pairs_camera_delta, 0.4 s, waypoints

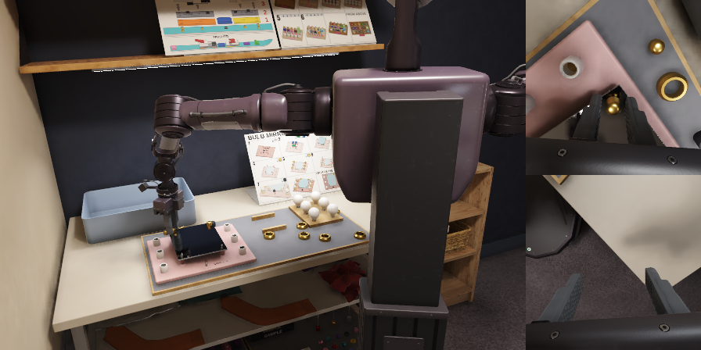R 505 67 1342, 4 94 34, 28 -33 90, 69. L -301 178 1359, 4 94 34, 34 -33 88, 25. Base. Camera 1459, -4 -94 -34

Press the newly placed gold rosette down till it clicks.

R: position x=+0 y=+0 z=+0 rotation rx=+0.0 ry=-0.3 rz=+0.2 | L: position x=+0 y=-3 z=-2 rotation rx=+0.1 ry=+0.5 rz=+0.3 grip=+6 | base forward=+0 left=+0 turn_left=+0.0
